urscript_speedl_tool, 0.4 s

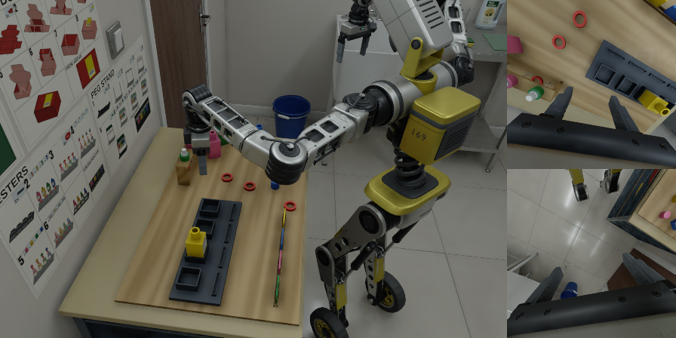R 373 604 1388, 0 100 0, -82 0 -57, 110. L -130 719 889, 0 100 0, 12 0 -99, 67. Base. Camera 899, 1 64 77, 100 -2 0

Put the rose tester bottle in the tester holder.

speedl(in_tool([0.000, 0.000, 0.000, 0.00, 0.00, 0.00]), a=5) # right
rq_move(0) # right
speedl(in_tool([0.041, -0.269, 0.031, 0.00, -0.01, -0.32]), a=5) # left
rq_move(94) # left
set_base([0.000, 0.000, 0.000])
